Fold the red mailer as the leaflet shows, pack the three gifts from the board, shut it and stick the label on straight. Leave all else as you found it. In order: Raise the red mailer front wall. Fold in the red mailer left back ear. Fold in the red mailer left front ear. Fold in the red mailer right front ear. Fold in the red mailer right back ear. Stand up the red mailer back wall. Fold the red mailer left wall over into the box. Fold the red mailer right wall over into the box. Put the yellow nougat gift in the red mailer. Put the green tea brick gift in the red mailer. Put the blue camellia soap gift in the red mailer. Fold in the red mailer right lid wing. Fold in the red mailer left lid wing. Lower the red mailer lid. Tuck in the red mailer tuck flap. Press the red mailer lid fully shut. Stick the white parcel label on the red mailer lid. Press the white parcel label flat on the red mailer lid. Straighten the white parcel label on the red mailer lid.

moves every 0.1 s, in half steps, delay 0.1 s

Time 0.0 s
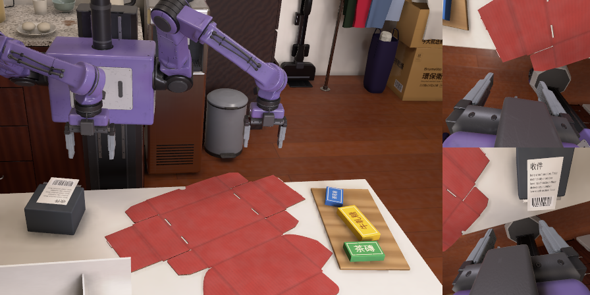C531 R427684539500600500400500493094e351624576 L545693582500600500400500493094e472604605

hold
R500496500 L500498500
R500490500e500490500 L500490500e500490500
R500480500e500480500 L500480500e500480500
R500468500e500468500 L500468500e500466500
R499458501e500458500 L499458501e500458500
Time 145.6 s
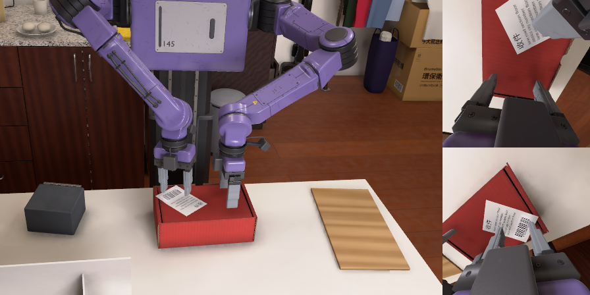C531 R484696520506600495404507527053e423582539 L518697519500600497481503598080e583606561

R488500508500546497500 L499514499e496510498
R488502508500546497500 L500512500
R490506507500546497500 L500510500
R491512505500542497500e504498502 L500510500
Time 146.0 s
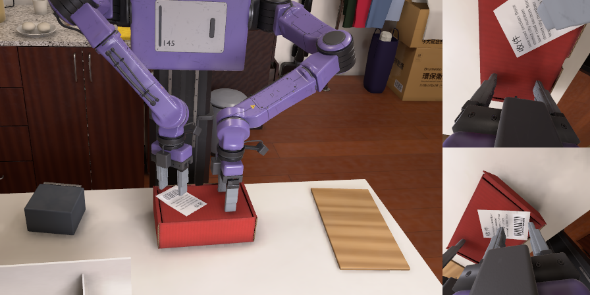C531 R482696522505600494415508553050e422581539 L518700519500600497481503598080e581608560

R494510503500528497500e504498502
hold
hold
R499500499500500500500
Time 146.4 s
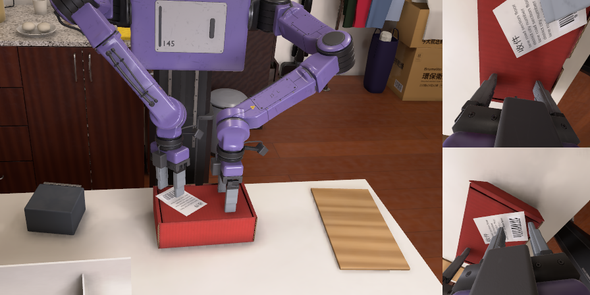C531 R481697522506600493425509566050e423580539 L518700519500600497481503598080e581609560

hold
R499502499
R501510499
R501516499
R501516499
R501512499
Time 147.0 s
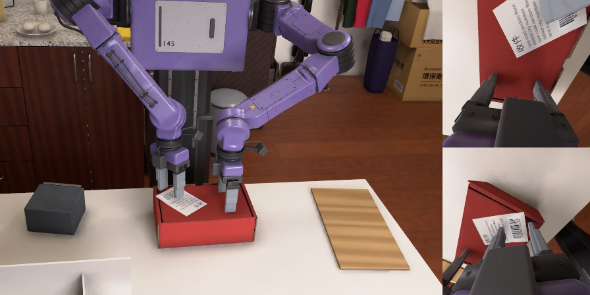C531 R481698522506600493425509565050e423581539 L518700519500600497481503598080e581609560

hold
hold
hold
R500502500500500500497
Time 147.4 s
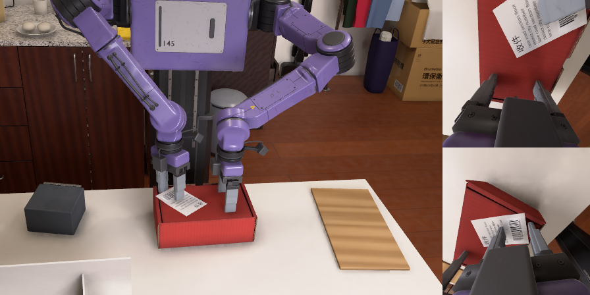C531 R481700522506600493425509565050e424582539 L518700519500600497481503598080e581609560

hold
hold
hold
R500502497500500500497
hold
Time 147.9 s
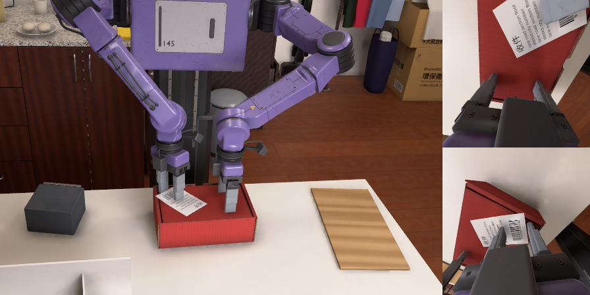C531 R481700522505600493425509565048e424582539 L518700519500600497481503598080e581609560

R500502497500500500497
hold
R501502499500500500497
hold
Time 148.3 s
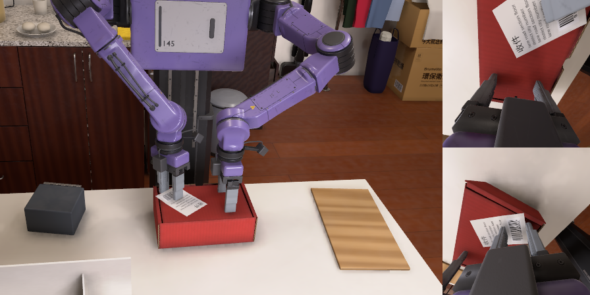C531 R481700522505600493425509565042e424582539 L518700519500600497481503598079e581609560

R500500500499500499497
hold
hold
hold
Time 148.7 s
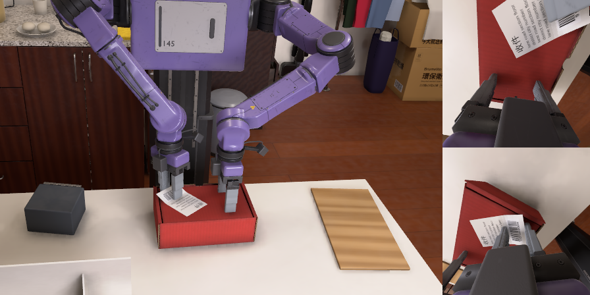C531 R481700522506600492425509565036e424582539 L518700519500600497481503598079e581609560

hold
hold
hold
hold
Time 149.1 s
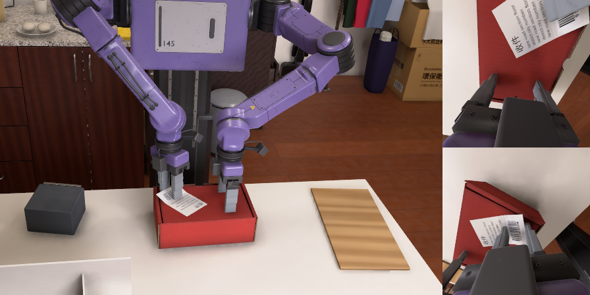C531 R481700522506600492425510565036e424582539 L518700519500600497481503598079e581609560

R502502496
hold
hold
hold
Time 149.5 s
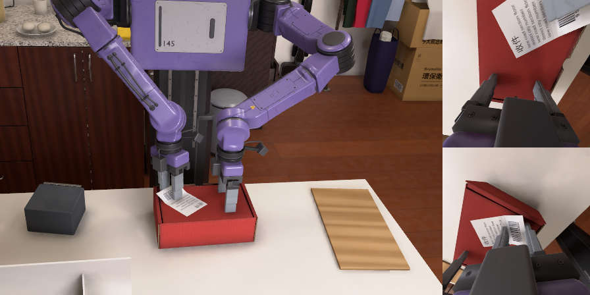C531 R481700522506600492425510565036e424582539 L518700519500600497481503598079e581609560

R500496500492500491500
R500492500482500481494
R500488500473500471500
R501486501472500466494
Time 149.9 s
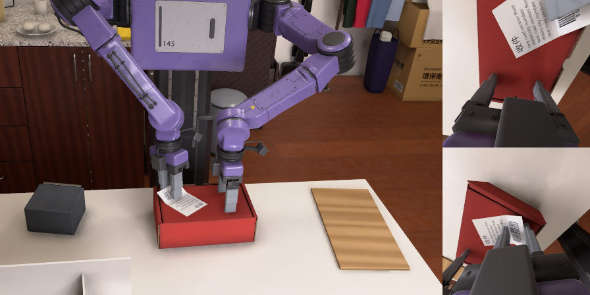C531 R481699522510599488426516565030e423581539 L518700519500600497481503598079e581609560

R501486501472498466500
R503488500472498466494
R504490499470498465500
R503492497469500463495
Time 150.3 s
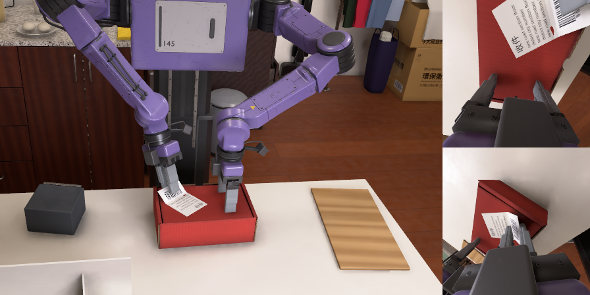C531 R481697522529591472431541559018e412582540 L518700519500600497481503598079e581609560

R502492496470500465500
R502494496472500469500
R501496499481500479500
hold
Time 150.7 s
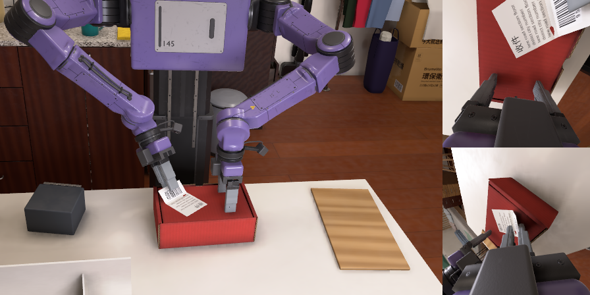C531 R482696522547577457442564550013e394596542 L518700519501600497481503598079e581609560

hold
R501500499500498500503
hold
R500500497500500500495
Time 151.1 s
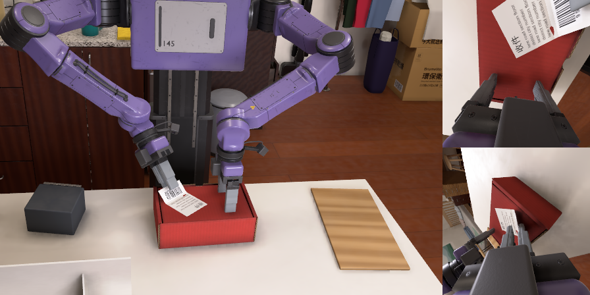C531 R482695522551573454445568548015e391600543 L518700519500600497481503598079e581609560

hold
R500500500500500500485
hold
R501500499
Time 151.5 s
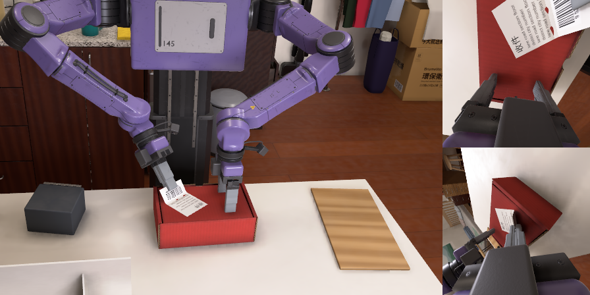C531 R482695522551573454445568548000e391600543 L518700519500600497481503598079e581609560

hold
hold
hold
hold
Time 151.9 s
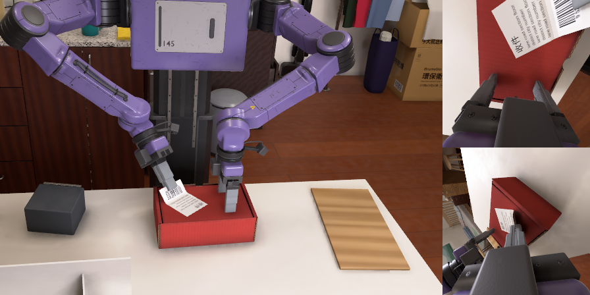C531 R482695522550573454444568547000e391600543 L518700519501600497481503598079e581609560

hold
R501498499
R501494499 L500508503
R501490499
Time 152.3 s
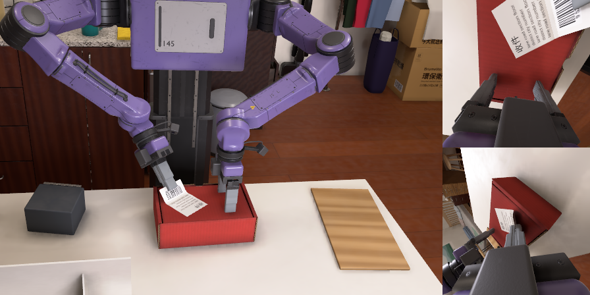C531 R482695522550573454444568547000e391600543 L518700519501600497481503598079e581609560

R501490499
R503488497
R503488497
R503490497
